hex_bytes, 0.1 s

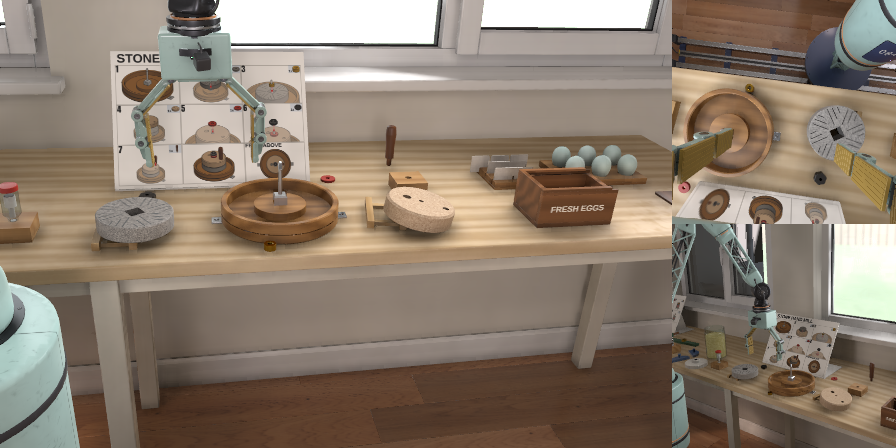R -226 452 1178, 2 100 0, -98 2 -18, 176. Base. Camera 586, 2 43 90, 100 -4 0

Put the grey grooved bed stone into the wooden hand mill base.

81D926860800800800000800800800
